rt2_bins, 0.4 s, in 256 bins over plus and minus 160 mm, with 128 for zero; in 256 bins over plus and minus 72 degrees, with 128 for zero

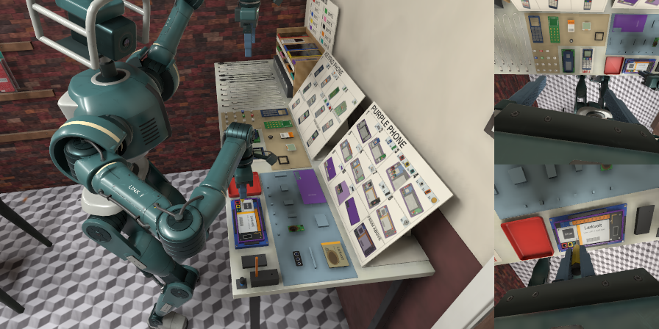R 391 -104 99, 0 0 -100, 27 -96 0, 13. L 381 263 400, 0 0 -100, 0 -100 0, 110. Base. Camera 488 -760 776, -9 75 -65, 99 11 -2

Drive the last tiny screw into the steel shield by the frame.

0 128 128 125 128 128 194 255 128 128 128 128 128 128 0 128 128 128
